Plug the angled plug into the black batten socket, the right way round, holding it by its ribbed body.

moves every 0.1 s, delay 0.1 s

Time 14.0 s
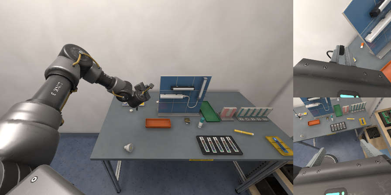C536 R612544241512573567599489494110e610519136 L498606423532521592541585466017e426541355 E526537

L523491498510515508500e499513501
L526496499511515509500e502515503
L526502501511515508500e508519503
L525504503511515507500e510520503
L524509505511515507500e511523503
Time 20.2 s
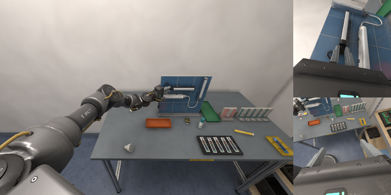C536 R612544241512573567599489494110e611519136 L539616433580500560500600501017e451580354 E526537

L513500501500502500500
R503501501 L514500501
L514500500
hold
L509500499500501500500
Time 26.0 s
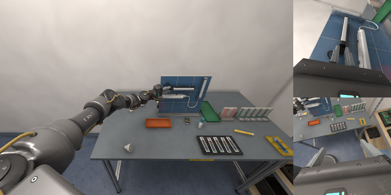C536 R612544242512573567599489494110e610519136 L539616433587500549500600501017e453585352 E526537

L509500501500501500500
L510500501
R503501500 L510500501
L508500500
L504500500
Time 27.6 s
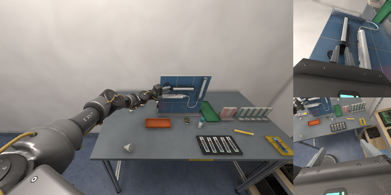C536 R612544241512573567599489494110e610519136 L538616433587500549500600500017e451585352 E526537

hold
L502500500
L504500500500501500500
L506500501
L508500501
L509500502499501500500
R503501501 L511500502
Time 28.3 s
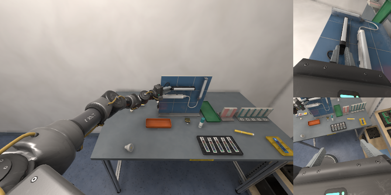C536 R612544241512573567599489494110e611519136 L540616433587500549500600501017e454586352 E526537

L511500502500501500500
R504501502
L508500501
L504500500
L502500499500500500500
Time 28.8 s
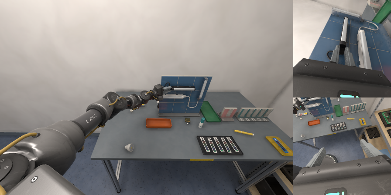C536 R612544241512573567599489494110e611519136 L540616433587499549500600500017e454586352 E526537

L501500499
L500500499
R500500500
hold
R500500501 L500500499
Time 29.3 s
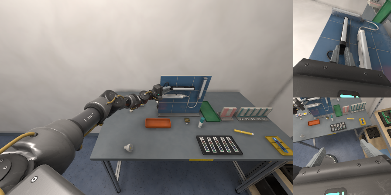C536 R612544241512573567599489494110e610519136 L538616433587499549501600501017e452585352 E526537

hold
hold
L500500499499500500519
L501500499
R500500499
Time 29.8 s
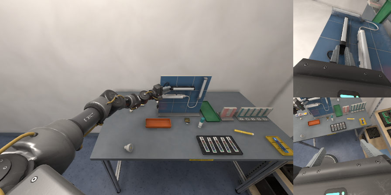C536 R612544242512573567599489494110e610519136 L539616433587500549501600500022e452585352 E526537

R500500499
hold
hold
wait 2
L498499496501500500504
L496499490501500500508
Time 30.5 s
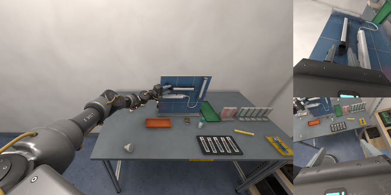C536 R612544241512573567599489494110e610519136 L538616432587500549500600500036e451584352 E526537

L492500478
L487501466
L484500456
L483499452
L486499457500501500500e480482503
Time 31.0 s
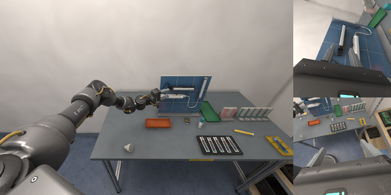C536 R612544241512573567599489494110e610519136 L532616415587499549500600500044e437573356 E526537

L490500468499501500500e492482502
L495500484e501490502
hold
hold
hold
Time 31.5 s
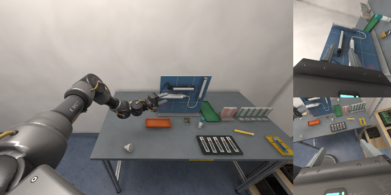C536 R612544241512573567599489494110e610519136 L529616406587500549500600500044e434568356 E526537

hold
hold
hold
hold
hold
hold
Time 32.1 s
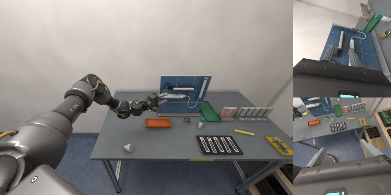C536 R612544241512573567599489494110e610519136 L529616406587500549501600500044e434568356 E526537

hold
hold
hold
hold
hold
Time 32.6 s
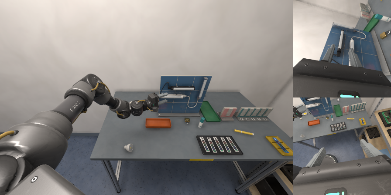C536 R612544241512573567599489494110e610519136 L529616406587500549501600500044e435568356 E526537

hold
hold
hold
hold
hold
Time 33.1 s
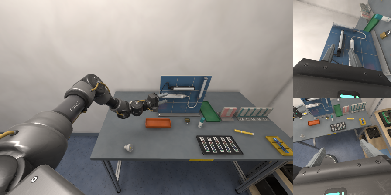C536 R612544241512573567599489494110e610519136 L529616406587500549501600500044e435568356 E526537

done
